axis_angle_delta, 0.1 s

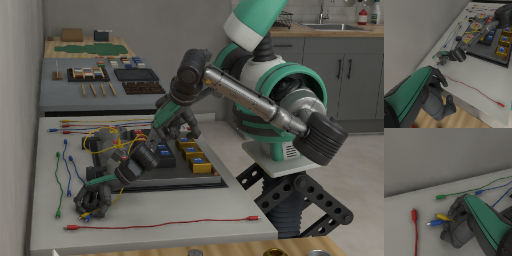R 609 191 -3, 36 39 -85, 73 -69 0, 8, tips 18 30 106, 18 64 108, 7 43 72, -10 41 62, -21 40 56. L 397 369 258, -42 -13 -90, -73 64 25, 11, tips 17 -28 107, 18 -66 108, 6 -43 74, -10 -40 66, -21 -39 59. Base. Camera 705 1623 680, -24 -93 -29, -97 24 4

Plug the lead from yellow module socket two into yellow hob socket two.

right position: 0.0 0.0 0.0; gripper: 1.4; thumb: 0.0 -0.5 0.0; index: -0.1 0.3 0.0; middle: 0.0 0.0 0.2; ring: 0.0 0.0 0.3; little: 0.0 0.0 0.1
left position: 0.0 0.0 0.0; gripper: 1.2; index: 0.0 0.0 0.0; middle: 0.0 0.0 0.0; ring: 0.0 0.0 0.0; little: 0.0 0.0 0.0
base: 0.0 0.0 0.0
